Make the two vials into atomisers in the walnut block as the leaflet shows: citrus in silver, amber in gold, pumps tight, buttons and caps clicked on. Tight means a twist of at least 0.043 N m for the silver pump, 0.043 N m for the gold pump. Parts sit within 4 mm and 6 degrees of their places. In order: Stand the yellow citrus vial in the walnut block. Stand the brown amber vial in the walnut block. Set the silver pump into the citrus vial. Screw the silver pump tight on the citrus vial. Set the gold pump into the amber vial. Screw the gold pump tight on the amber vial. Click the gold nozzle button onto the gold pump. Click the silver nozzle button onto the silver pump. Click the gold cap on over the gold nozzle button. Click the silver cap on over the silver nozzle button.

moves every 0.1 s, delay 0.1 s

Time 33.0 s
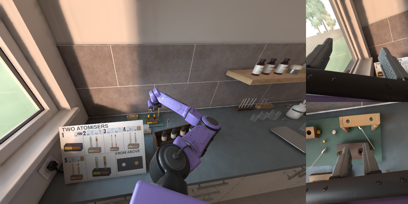C533 R501627416493592539595494532025e564590337 L418513215472477593579550536094e454576100 E425533

R470506496485443490500
R470511496486442493500
R471512496488441497500
R471512495489441501500
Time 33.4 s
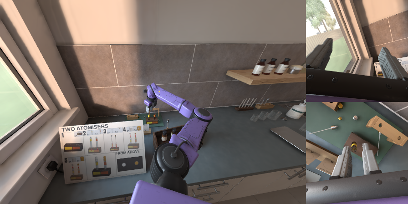C533 R491629414484598514555497583025e556585345 L418513215472478593579550536094e454576100 E425533

R471512495491440505500
R471512495492441508500
R472512496493441512500
R472512496494442515500
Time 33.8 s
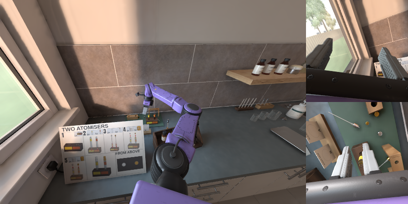C533 R481633413476596490491508599025e546583352 L418513215472478593579550536094e454576100 E425533

R472515496495443518500
R472522496496446521500
R477531497497455519500
R485539499499470514500
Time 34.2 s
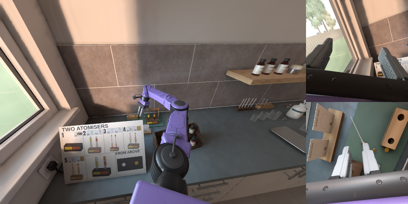C533 R472640412469589466433505575025e531582358 L418513215472478593579550536094e454576100 E425533

R492539500500484508500
R498532500
R500521500
hold
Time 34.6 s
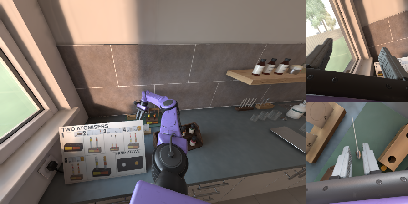C533 R470651412468587462423500564025e523583359 L418513215472478593579550536094e454576100 E425533

hold
hold
hold
R500506500500499500500
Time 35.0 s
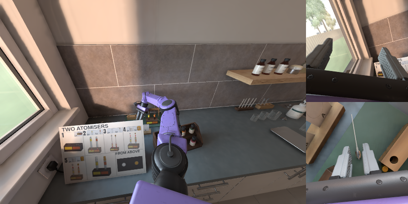C533 R470652412468587462424500564025e523583359 L418513215472478593579550536094e454576100 E425533

R500512500
R500515499
R500514500
hold
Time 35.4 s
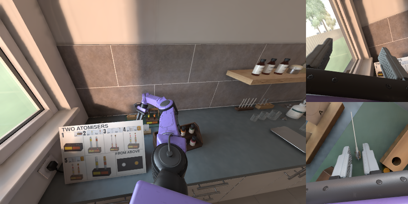C533 R470656412468587462423500564025e521584359 L418513215472478593579550536094e455576100 E425533

hold
hold
hold
R500500500500500500483
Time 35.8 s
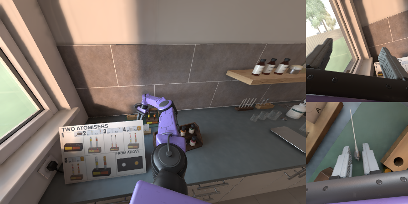C533 R470657412468587462423500564025e520584360 L418513215472478593579550536094e454576100 E425533

hold
hold
hold
R500500500500500500494
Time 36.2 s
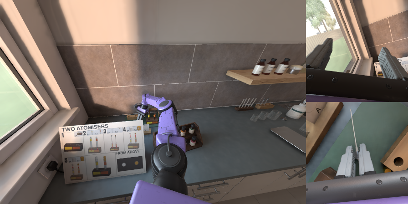C533 R470657412468587462423500564014e520584360 L418513215472478593579550536094e454576100 E425533

hold
hold
R500491499
R500481499499502500500
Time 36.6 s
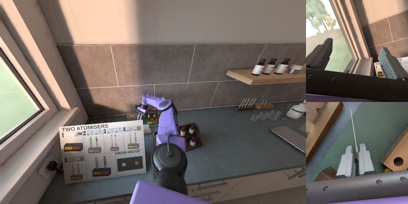C533 R471657412468587462423500564013e520584359 L418513215472478593579550536094e454576100 E425533

R502464500496513497500
R506453500491526494500
R509454500485542491500
R512462500480553489500
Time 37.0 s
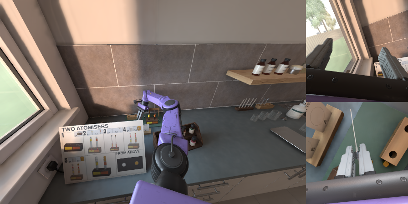C533 R472644412464586463440509580013e529583358 L418513215472478593579550536094e455576100 E425533

R513472500475560488500e536500489
R513477501472562488500e533500488
R513478501469562489500e531501487
R513478501467561490500e529502487
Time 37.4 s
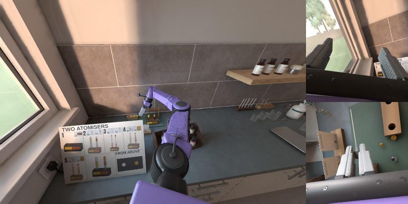C533 R476635412451581468506539592013e540583354 L418513215472478593579550536094e454576100 E425533

R513477500465560491500e527503488
R514478500463558492500e527502485
R514478501461557493500
R514478501459556495500
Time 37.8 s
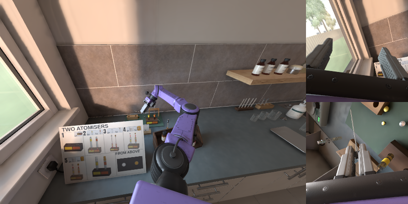C533 R480629412440575474556563554013e547584351 L418513215472478593579550536094e454576100 E425533

R514478501456555496500
R514477501454553497500
R514477501452551498500
R514477501451550498500
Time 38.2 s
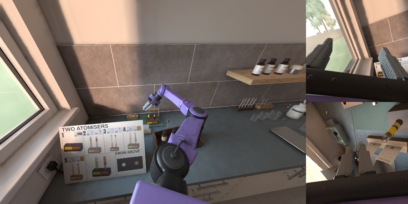C533 R485620413427565481568567469013e556586345 L418513215472478593579550536094e454576100 E425533

R514478501450548499500e518503484
R514478501449546501500e517502485
R513479501452540502500e514500487
R511482500457534503500e512500489
